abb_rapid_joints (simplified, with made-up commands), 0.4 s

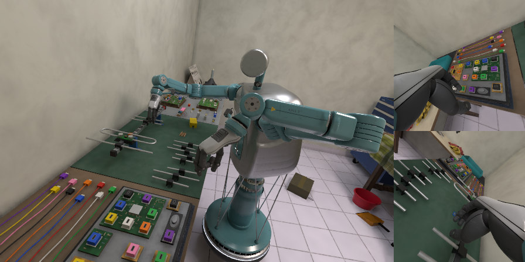R joints 88 25 -58 73 88 -78 -35, 616 -93 909, 1 -1 -100, 24 97 -1, 19, tips 15 30 124, 24 64 126, 7 64 126. L joints 61 120 -33 131 86 -68 58, 385 471 1016, 0 0 -100, -86 -50 0, 21, tips 15 -22 124, 15 -72 125, 7 -43 74. Torso joints 192. Base. Camera 490 955 1376, -11 -89 -44, -99 5 14
T_ROB_R: MoveAbsJ [87.8,25.3,-58.2,72.9,88.4,-77.9,-35.2], v10, fine, tool0;
T_ROB_R: g_MoveTo 18.9;
T_ROB_R: Set_thumb [15.1,29.9,124.4];
T_ROB_R: Set_index [24.0,63.8,125.7];
T_ROB_R: Set_middle [6.7,63.8,125.5];
T_ROB_L: MoveAbsJ [61.1,120.1,-33.5,131.4,86.0,-67.8,57.8], v10, fine, tool0;
T_ROB_L: g_MoveTo 20.7;
T_ROB_L: Set_thumb [15.3,-21.8,124.2];
T_ROB_L: Set_index [14.9,-72.1,125.4];
T_ROB_L: Set_middle [6.7,-43.1,74.1];
Set_torso [192.4];
Set_base [0.0,0.0,0.0];

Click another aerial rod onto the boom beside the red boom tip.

T_ROB_R: MoveAbsJ [83.7,22.7,-62.0,90.5,80.1,-73.6,-15.6], v300, fine, tool0;
T_ROB_R: g_MoveTo 26.7;
T_ROB_R: Set_thumb [15.1,25.5,124.4];
T_ROB_R: Set_index [24.0,67.3,125.8];
T_ROB_R: Set_middle [6.7,67.8,125.6];
T_ROB_L: g_MoveTo 20.6;
T_ROB_L: Set_thumb [15.5,-22.0,124.2];
T_ROB_L: Set_index [15.0,-72.2,125.7];
T_ROB_L: Set_middle [6.6,-43.2,73.6];
